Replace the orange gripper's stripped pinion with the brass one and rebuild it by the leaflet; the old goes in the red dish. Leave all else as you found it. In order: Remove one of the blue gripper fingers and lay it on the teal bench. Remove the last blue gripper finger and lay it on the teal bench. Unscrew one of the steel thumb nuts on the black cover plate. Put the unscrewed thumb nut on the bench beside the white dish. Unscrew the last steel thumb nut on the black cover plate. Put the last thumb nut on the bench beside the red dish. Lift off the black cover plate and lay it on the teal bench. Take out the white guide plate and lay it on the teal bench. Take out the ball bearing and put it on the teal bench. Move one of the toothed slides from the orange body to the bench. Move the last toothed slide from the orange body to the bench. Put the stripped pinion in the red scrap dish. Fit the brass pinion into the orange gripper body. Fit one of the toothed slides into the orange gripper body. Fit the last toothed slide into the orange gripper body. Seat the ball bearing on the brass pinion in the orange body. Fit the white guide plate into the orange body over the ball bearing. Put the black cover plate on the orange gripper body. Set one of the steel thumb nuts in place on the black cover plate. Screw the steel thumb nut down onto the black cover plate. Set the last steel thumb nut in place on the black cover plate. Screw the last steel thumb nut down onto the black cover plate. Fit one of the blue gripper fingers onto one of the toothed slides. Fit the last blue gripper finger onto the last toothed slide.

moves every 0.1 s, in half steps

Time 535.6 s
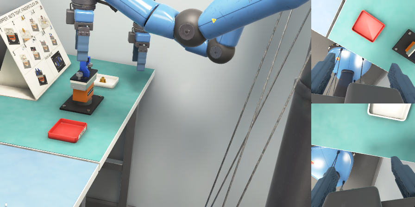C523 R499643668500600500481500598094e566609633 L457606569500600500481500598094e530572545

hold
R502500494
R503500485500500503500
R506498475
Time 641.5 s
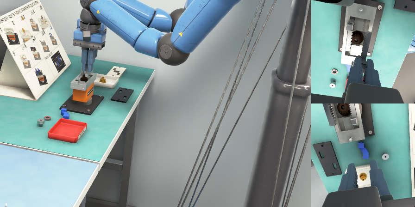C523 R454635653500600500402500519024e532595658 L458635620500600500598500482008e524598579

R488498433 L531518427
R488502430 L536540418
R490508442 L536552418
R494512459 L533560425
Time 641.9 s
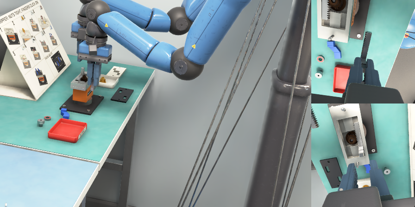C523 R452636639500600500402500519024e529593652 L465643602500600500598500482008e535604569

R496512478 L530568433
R499508492 L524572448
L516568467
L507550483
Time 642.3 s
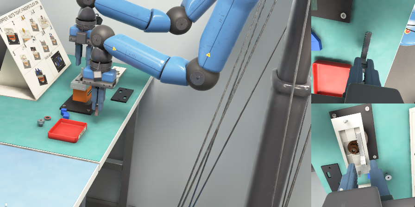C523 R451637636500600500402500519024e529592651 L470657591500600500598500482008e544608562

L503530492
L501514498
R500500500
hold
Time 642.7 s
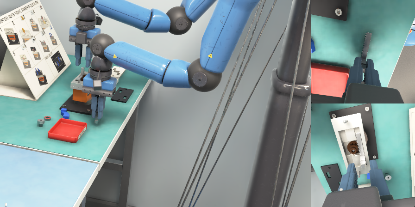C523 R451638636500600500402500519024e529592651 L471663590500600500598500482008e545608562

hold
hold
R500516500 L500506500
R498530499 L500514500
R500528500 L500514500
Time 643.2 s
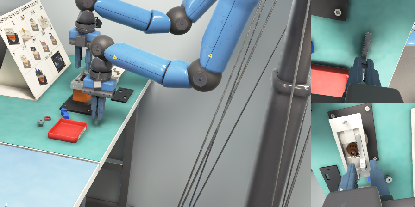C523 R451640636500600500402500519024e529593651 L471664590500600500598500482008e545608562

R500518500 L500508500
R500510500 L501504498
hold
hold
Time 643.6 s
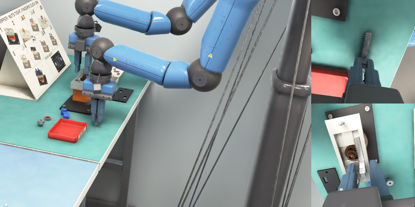C523 R451644636500600500402500519024e529593651 L471666590500600500598500482008e545608562

hold
R502498501500498500475 L502498501500500500518
hold
R500500500 L500500500
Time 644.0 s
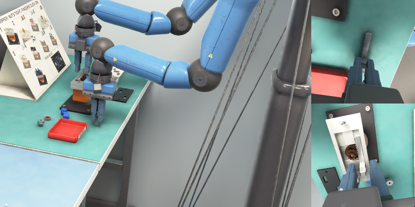C523 R451644636500600500402500518024e529593651 L471666590500600500598500482017e546608562

hold
hold
hold
hold
hold
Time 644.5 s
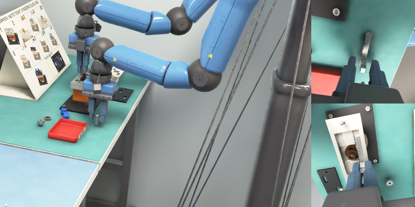C523 R451644636500600500402500518008e529593651 L471666590500600500598500482026e545608562

R500490500 L500496500
R500476500 L500488500
R506460512 L499472504
R518444530 L499452509
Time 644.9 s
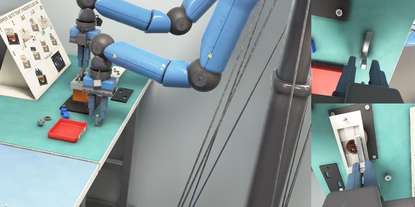C523 R452637638500600500402500518008e529593652 L470661590500600500598500482026e545608562

R531448553499502502500 L493434520
R543464574498500506500 L485422536
R549490583499500504500 L477422554
R550522586501500498500 L472432568
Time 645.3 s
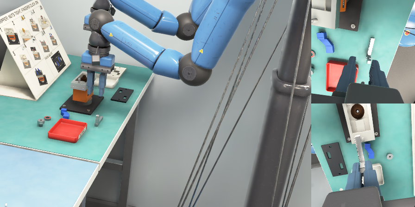C523 R461632654496600499402497518008e537598658 L466645600500600500598500482026e538606566

R541554575502500494500 L469446576
R528578554502500494500 L466456581
R519588533 L463466584
R510588517 L464478587
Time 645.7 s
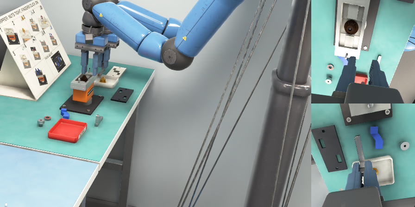C523 R467649665500600500402500518008e545602662 L458636618500600500598500482026e526599577

R505576506500500500500 L468494578
R503558502 L476512559
R503542500 L486520537
R501528498 L494518515
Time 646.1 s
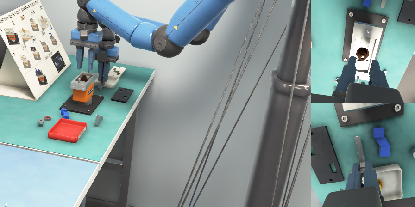C523 R467661665500600500402500518008e547603663 L454639630500600500598499482026e519593585

R501516498 L499512502
hold
hold
hold
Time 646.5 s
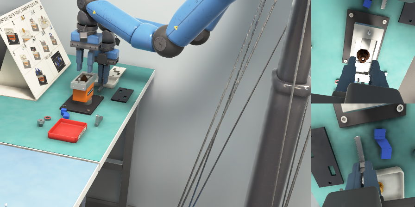C523 R467663665500600500402500518008e547603663 L454640629500600500598500482026e519593585

hold
R500506500 L501514498
R500514500 L501528498
R500514500 L501528498
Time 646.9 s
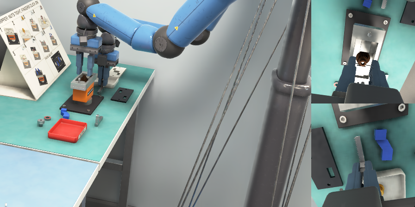C523 R467665665500600500402500518008e547603663 L454644629500600500598500482026e519593585

R500508500 L501518498
L500508500
R501500498
hold
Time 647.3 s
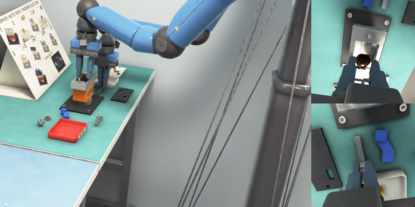C523 R467666665500600500402500518008e547603663 L454646629500600500598500482026e520594584

hold
R500500500500500500518 L500500500500500500474
hold
hold
hold
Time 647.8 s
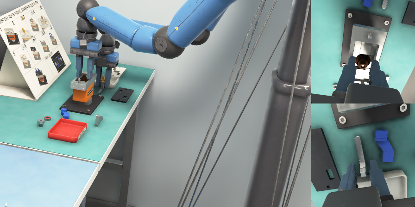C523 R467666665500600500402500518025e547603662 L454646629500600500598500482026e519594584

hold
hold
R500498500 L503496500
R500492500 L503476500
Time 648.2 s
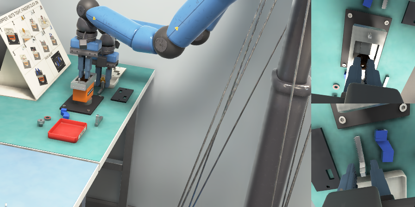C523 R467666665500600500402500518026e547603663 L454645629500600500598500482011e520594584

R500484503 L501454498
R501470523 L499440487
R500458549 L499438470
R495462570 L497456442500500500500
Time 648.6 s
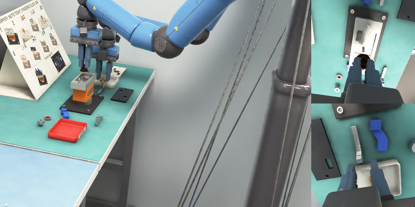C523 R467660670500600500402500518026e547603664 L454633626500600500598500482011e519594584

R494476579 L494482418
R497496561 L492506407
R498510535 L493524405
L493536405
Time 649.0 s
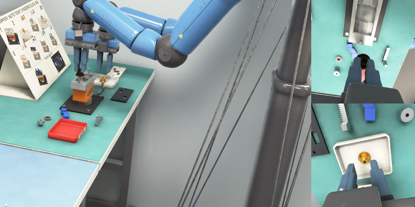C523 R466658683500600499402500518026e545602669 L453633609500600501598500482011e522598574

R500502503 L494542408
L495546413
L495552416
L494560421
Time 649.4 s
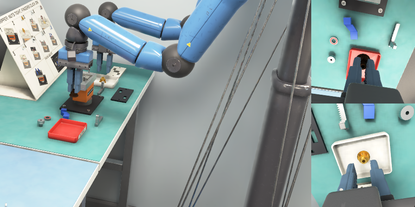C523 R466658684500600500402500518026e544602669 L451644587500600501598500482011e526602565

L494562425
L495564438
L496562453
L499548473
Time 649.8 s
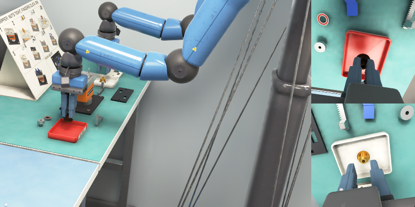C523 R466658684500600500402500518026e544602669 L450659573500600500598500482011e529603561

L501530488
L501512496
hold
hold
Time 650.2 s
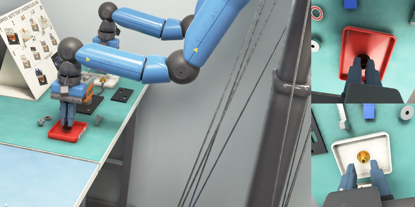C523 R466658684500600500402500518026e544602669 L450663571500600500598500482011e529603560

hold
R500512500 L500508500
R498526499 L500514500
R498528499 L499512502
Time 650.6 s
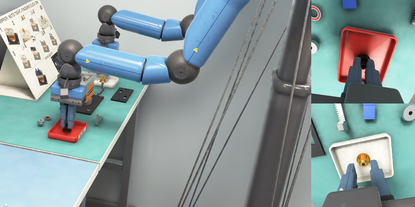C523 R466662684500600500402500518026e544602669 L450665571500600500598500482011e529603560

R500524500 L499508502
R500518500
R500512500
L503500500
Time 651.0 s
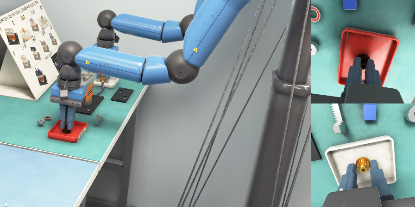C523 R466666684500600500402500518026e544601669 L450666571500600500598500482011e529603560

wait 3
R500500500500500500474 L500498500500500500513
hold
hold
L500500500
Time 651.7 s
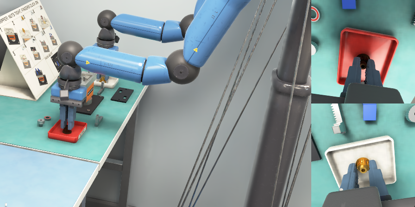C523 R466666684500600500402500518015e544601669 L450666571500600500598500482019e529603560

hold
hold
R502492501 L500496500
R502482501 L500488500
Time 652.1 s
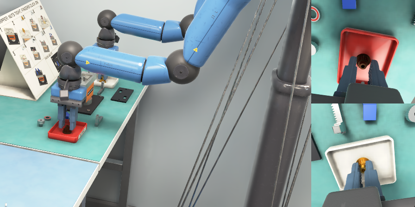C523 R466665684500600500402500518011e544601669 L450665571500600500598500482024e529603560

R500466493 L510480507
R497448481 L527470521
R492434463 L546466539
R489430446 L564472555
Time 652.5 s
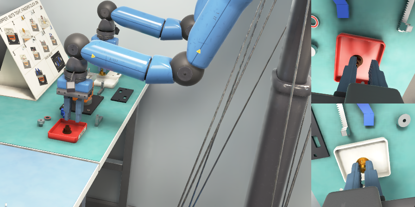C523 R465655679500600500402500518011e544601667 L455659576500600500598500482024e534605561

R485432434 L568482560
R483436427 L563492556
R482442421 L552502544
R481448419 L532512527
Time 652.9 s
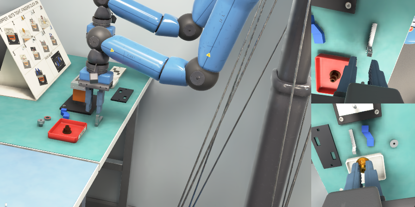C523 R461640664500600500402500518011e539600662 L469657588499600500598500482024e544608562

R481456416 L515512513
R479460412
R480470410
R479484407
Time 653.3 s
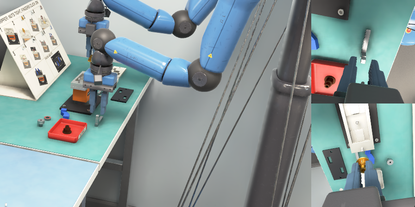C523 R457632644500600500402500518011e533596655 L471659590500600500598500482024e545608562

R482506417
R487530438
R492540463
R497534483
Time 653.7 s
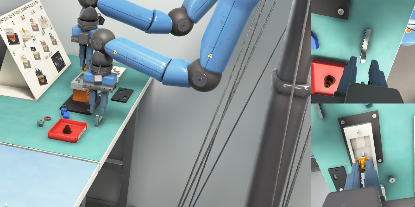C523 R454637630501600500402500518011e530593649 L471659590500600500598500482024e545608562

R498522496
hold
R502500501
hold
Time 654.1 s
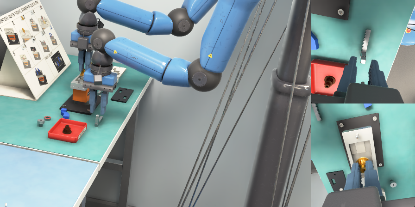C523 R454640629500600500402500518011e530593649 L471659590500600500598500482024e545608562

hold
R500500500 L500502500
R500504500 L502506501
R500506500 L502508501
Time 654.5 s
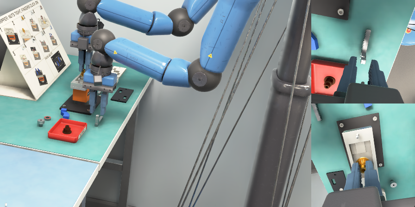C523 R454640629500600500402500518011e530593649 L471660590500600500598500482024e545608562

R502506501 L500510500
R500508500 L500510500
R500510500 L500510500
R500508500 L502510501
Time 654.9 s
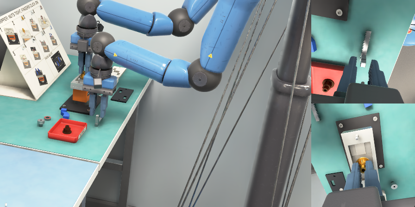C523 R454642629500600500402500518011e531593649 L471662590500600500598500482024e545608562

R502508501 L503508500
R502508501 L501508498
R500508500 L500510500
R500510500 L500510500
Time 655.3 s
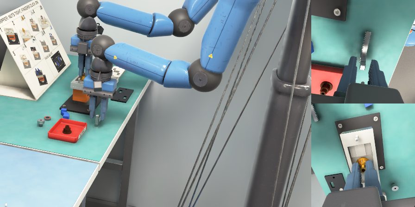C523 R454644629500600500402500518011e531594649 L471664590500600500598500482024e546608562

R500508500 L500510500
R502506501
L500502500
R500500500
hold
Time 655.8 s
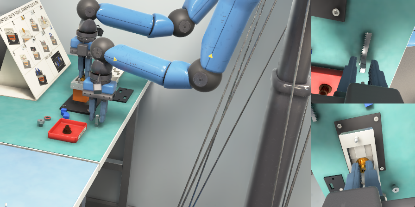C523 R454646629500600500402500518011e531594649 L471666590500600500598500482024e546608562

hold
R500500500500500500510 L500500500500500500476
hold
hold
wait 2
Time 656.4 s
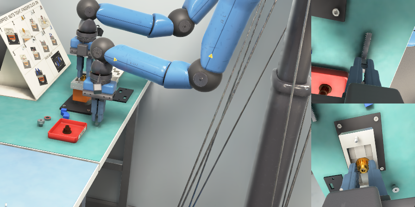C523 R454646629500600500402500518021e531594649 L471666590500600500598500482009e546608562

hold
R500496500 L502496501
R501490498 L502492501
R504474508 L499476502
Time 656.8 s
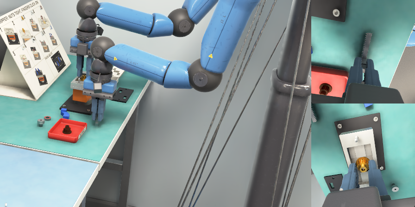C523 R454644629500600500402500518021e531594649 L471664590500600500598500482008e546608562

R510456521 L498450506
R518454544 L492428519
R530468572 L484416537
R535492590 L476416556
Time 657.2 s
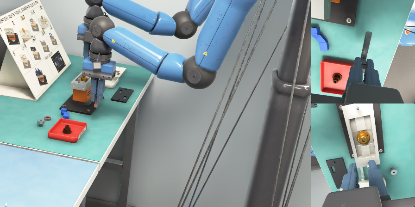C523 R458636641500600500402500518021e534596653 L468648596500600500598500482008e542607564

R536516596 L469426573
R535538590 L463442584
R531556578 L460456589
R525568562 L463472581
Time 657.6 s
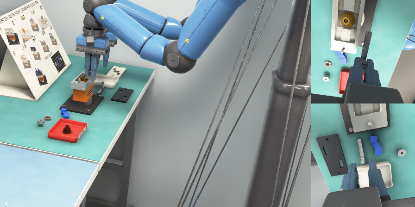C523 R465644659500600499402500518021e543601661 L461637612500600500598500482008e528601575

R517576541 L470492567
R510566524 L481510545
R505544511 L491520520
R502524501 L499518502
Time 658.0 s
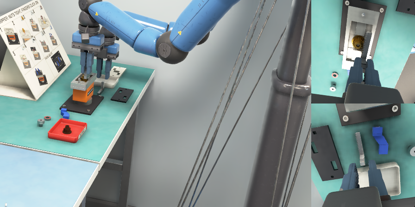C523 R467658665500600500402500518021e547603663 L456639623500600500598500482008e522596581

L502508497
R501500498 L501502498
hold
hold
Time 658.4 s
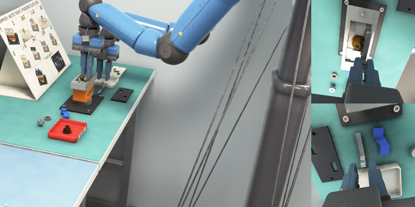C523 R467659665500600500402500518021e547603662 L456640622500600500598500482008e523597580

R500500500500500500503
hold
R500500500
R500504500 L500502500
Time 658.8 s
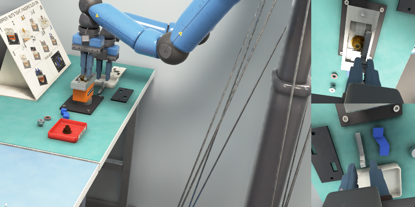C523 R467659665500600500402500518024e547603663 L456640622500600500598500482008e523597580

R501508498 L500506500
R503510500 L500508500
R502510501 L501508498
R500510500 L501508498
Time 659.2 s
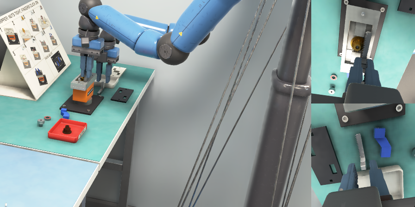C523 R467662665500600500402500518024e547603662 L456642622500600500598500482008e523597580

R501508498 L500510500
R501508498 L500510500
R501510498
R500510500 L502502501
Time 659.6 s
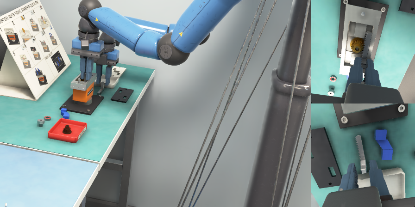C523 R467664665500600500402500518024e547603662 L456644622500600500598500482008e523597580

R500510500
R500508500
R500506500
hold
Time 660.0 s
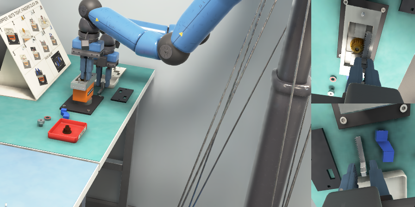C523 R467665665500600500402500518024e547603662 L456644622500600500598500482008e523597580

hold
hold
R502500501500500500476 L501500498500500500524
hold
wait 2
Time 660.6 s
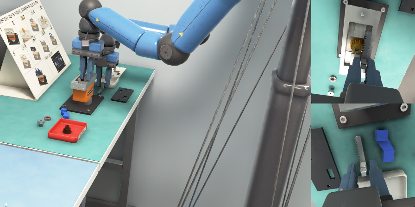C523 R468666665500600500402500518018e547603662 L456644622500600500598500482020e523597580

L500500500
hold
hold
hold
R500494500 L500496500
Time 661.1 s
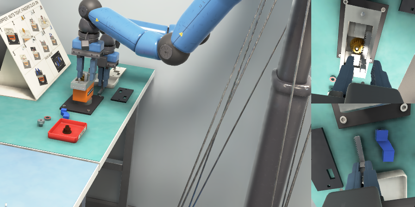C523 R468665665500600500402500518008e547603662 L456644622500600500598500482032e523597580

R500484500 L500490500
R500468500 L495476494500498500500
R501454498 L487460484500494500500
R500442497 L471462465500490500500
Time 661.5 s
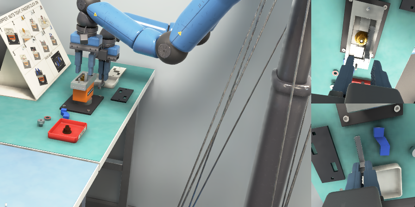C523 R467659665500600500402500518008e548603662 L455639621500600500599500484032e522596580

R498434496 L454480444500488500500
R494424491 L443502428500484500500
R491416482 L439522426500480500500
R482414470499500504500 L443540431500480500500
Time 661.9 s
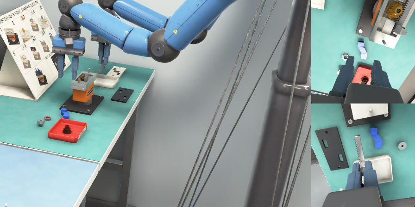C523 R466643663500600500402500518008e544602662 L443639606500600500600500496032e515594575

R475420458499500512500 L449554437500480500500
R468434444499500512500 L456566445499480502500
R462450432499500509500 L463576455499482502500
R458478427498500499500 L473576469499486502500
